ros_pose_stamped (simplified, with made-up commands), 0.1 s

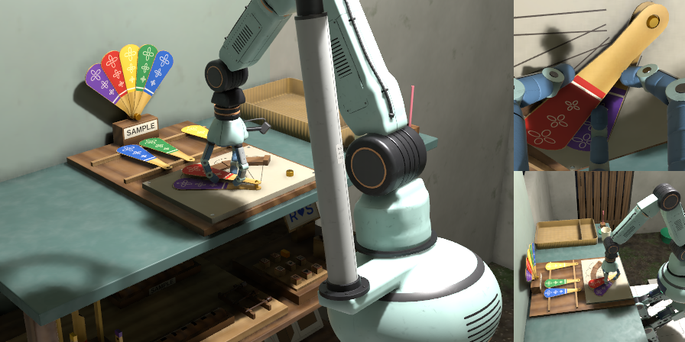R 393 27 56, 0 1 -100, -47 88 0, 47, tips 0 -34 146, 25 15 146, -26 15 146. Base. Camera -823 1080 773, 67 -63 -40, -69 -73 -1
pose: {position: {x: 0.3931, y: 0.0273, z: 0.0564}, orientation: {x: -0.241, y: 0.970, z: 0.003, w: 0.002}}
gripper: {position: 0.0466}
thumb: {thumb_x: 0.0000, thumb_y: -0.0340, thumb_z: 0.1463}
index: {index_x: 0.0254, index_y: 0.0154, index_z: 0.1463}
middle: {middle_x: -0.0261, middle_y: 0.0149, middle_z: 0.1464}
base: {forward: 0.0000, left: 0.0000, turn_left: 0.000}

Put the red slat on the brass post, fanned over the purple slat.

pose: {position: {x: 0.3929, y: 0.0277, z: 0.0543}, orientation: {x: -0.241, y: 0.970, z: 0.003, w: 0.002}}
gripper: {position: 0.0315}
thumb: {thumb_x: 0.0000, thumb_y: -0.0309, thumb_z: 0.1456}
index: {index_x: 0.0247, index_y: 0.0142, index_z: 0.1454}
middle: {middle_x: -0.0254, middle_y: 0.0121, middle_z: 0.1460}
base: {forward: -0.0001, left: -0.0001, turn_left: 0.000}
